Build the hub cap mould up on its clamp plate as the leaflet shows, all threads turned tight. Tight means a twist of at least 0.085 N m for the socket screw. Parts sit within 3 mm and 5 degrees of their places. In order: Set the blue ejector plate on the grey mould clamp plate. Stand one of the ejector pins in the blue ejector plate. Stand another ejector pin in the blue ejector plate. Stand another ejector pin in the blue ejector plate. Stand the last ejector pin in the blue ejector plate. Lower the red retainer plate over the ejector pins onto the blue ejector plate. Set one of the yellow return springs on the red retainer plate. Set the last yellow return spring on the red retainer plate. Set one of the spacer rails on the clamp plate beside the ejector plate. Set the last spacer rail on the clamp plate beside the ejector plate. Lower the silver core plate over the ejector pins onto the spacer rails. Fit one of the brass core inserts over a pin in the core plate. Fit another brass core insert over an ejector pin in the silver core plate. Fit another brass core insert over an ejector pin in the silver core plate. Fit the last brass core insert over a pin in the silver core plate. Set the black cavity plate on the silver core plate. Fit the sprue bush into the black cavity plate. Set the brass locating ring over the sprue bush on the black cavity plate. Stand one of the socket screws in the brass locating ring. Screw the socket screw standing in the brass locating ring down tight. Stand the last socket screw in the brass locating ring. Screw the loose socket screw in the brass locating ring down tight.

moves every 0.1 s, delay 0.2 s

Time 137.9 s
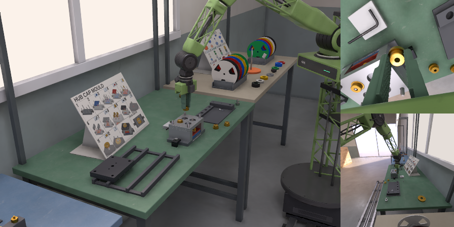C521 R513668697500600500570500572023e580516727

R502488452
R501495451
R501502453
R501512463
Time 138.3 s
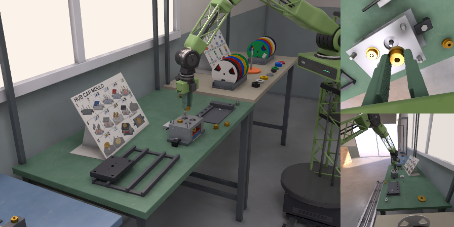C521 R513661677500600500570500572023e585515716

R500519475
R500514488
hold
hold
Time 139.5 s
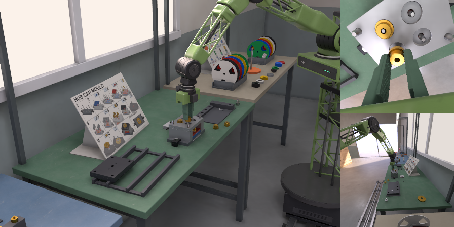C521 R514669662500600500570500572023e586525705

R500506500
R500506500
R500505500
R500505500
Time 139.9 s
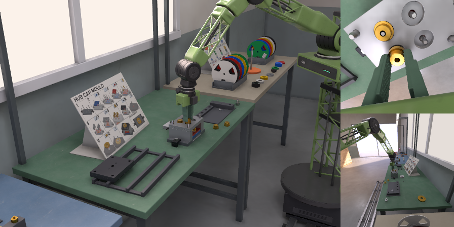C521 R514671662500600500570500572023e585527705

R500506500
R500499500
R500496500
hold
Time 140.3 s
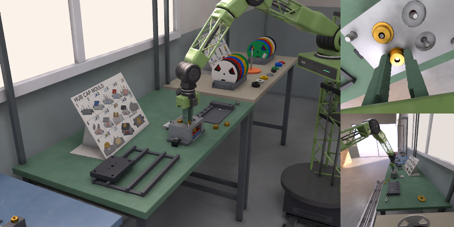C521 R514673662500600500570500572023e584529705

hold
hold
hold
hold
R500501499
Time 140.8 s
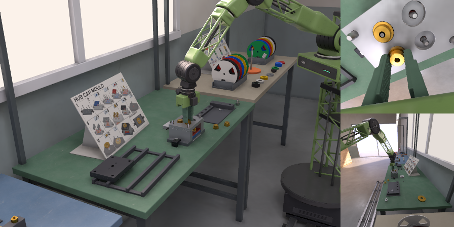C521 R514672662500600500570500572023e584528705

R500503499
R500504500
R500505500
R500505500
R501502499
hold
R500501500
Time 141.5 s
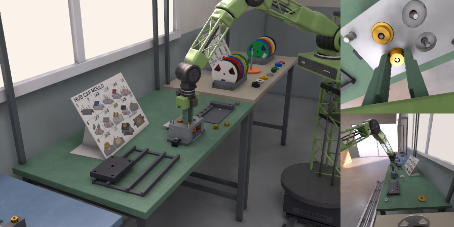C521 R514674662500600500570500572023e584529705

hold
hold
R500500500
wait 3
R500500500500500500510
R500500500500500500507
hold
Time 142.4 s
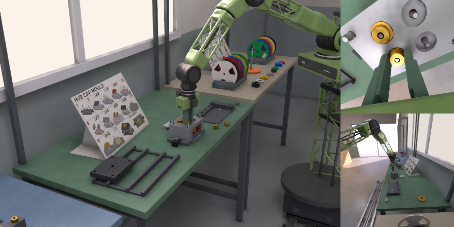C521 R514674662500600500570500572023e584529704

hold
R501495501
R503484502
R511477508500500500507
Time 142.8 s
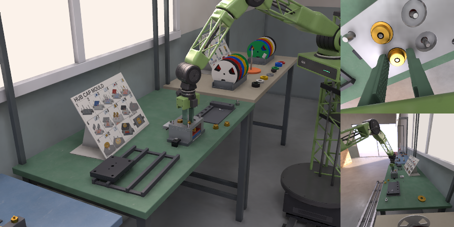C521 R514674662500600500570500572030e584529704

R526482520
R538491530
R544498533
R545502533
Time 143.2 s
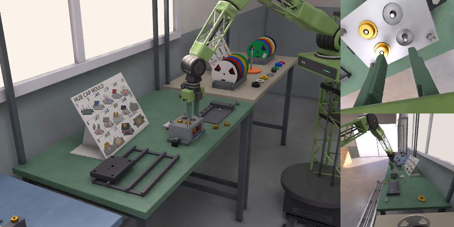C521 R522667668500600500570500572037e588519707

R544505534
R544508534
R544511533
R543514531
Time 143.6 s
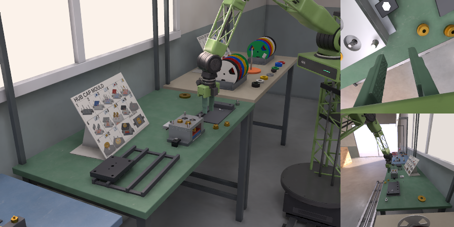C521 R541668683499600499570501572037e593507713

R541519531
R536524528
R527528521
R517525513
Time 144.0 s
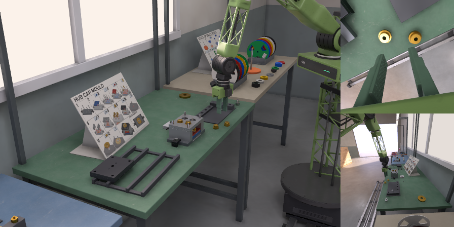C521 R559675696499600499570501572037e594503716

R508514505
R502503501
hold
hold
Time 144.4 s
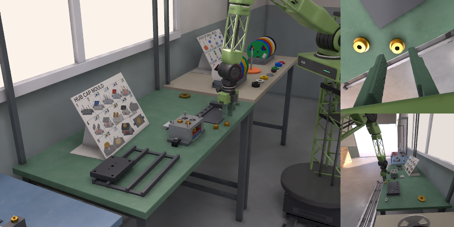C521 R566683701500600500570500572037e591508715

hold
R499511501
R499522501501500500500
R499524501
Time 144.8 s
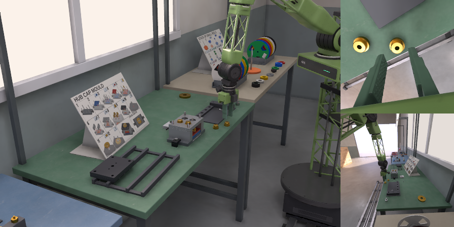C521 R565683701500600500570500572037e591508715

R500516500
R500509501
R500503500
hold
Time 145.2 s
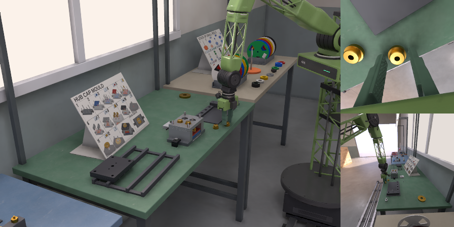C521 R565692702500600501570500572037e587515713

R500499500500500500473
hold
R500500500
hold
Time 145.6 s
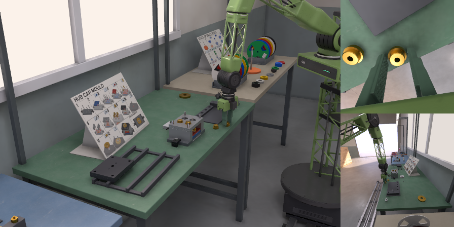C521 R565692701500600501570500572029e587516713

hold
hold
R498485499
R494470497
R484461493
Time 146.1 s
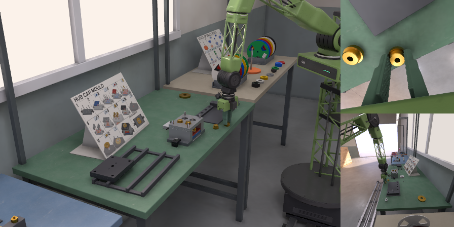C521 R565692701500600501570500572023e587516713

R473463489
R464468485
R459473482
R456479480
